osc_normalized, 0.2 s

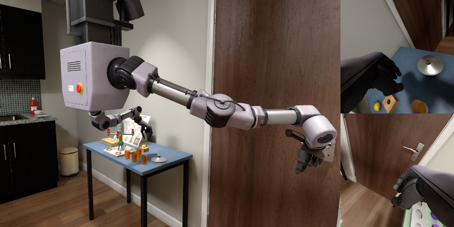R 467 -707 237, 3 26 -96, 100 2 4, 19, tips 14 30 125, 22 64 125, 5 63 125, -11 40 66, -27 38 60. L 601 358 154, -1 -2 -100, -88 48 0, 19, tips 15 -30 124, 22 -64 126, 5 -64 126, -11 -40 66, -27 -38 60. Base. Camera -465 -887 557, 72 68 -13, 68 -73 1

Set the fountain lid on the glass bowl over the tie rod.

[0.000, 0.000, 0.000, 0.000, 0.000, 0.000, 0.61, 0.000, 0.000, 0.000, 0.000, 0.000, 0.000, 0.000, 0.000, 0.000, 0.000, 0.000, 0.000, 0.000, 0.000, 0.000, 0.015, -0.241, -0.163, 0.007, -0.009, -0.153, 0.61, 0.000, 0.000, 0.000, 0.000, 0.000, 0.000, 0.000, 0.000, 0.000, 0.000, 0.000, 0.000, 0.000, 0.000, 0.000, 0.000, 0.000, 0.000]
